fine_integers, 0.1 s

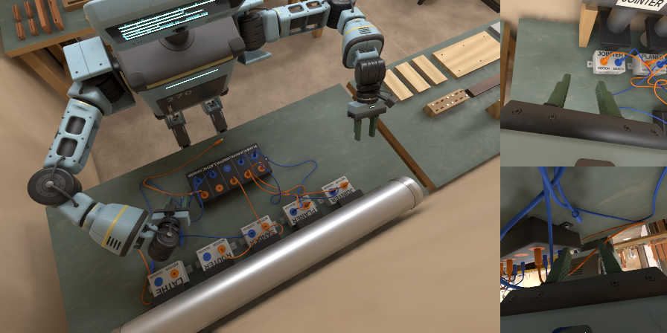R 412 -208 73, -72 31 -62, -39 -92 -1, 46. L 525 463 199, 61 -11 -79, -18 -98 0, 44. Base. Camera 725 -95 935, -34 19 -92, 45 89 2
41181,-20806,7299,-26242,5220,12693,4553,52527,46321,19937,29063,-2616,10035,4412,0,0,0

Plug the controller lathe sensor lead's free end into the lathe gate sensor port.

41184,-20798,6899,-26293,5111,12719,3953,52528,46315,19939,29064,-2618,10036,4412,-3,1,0
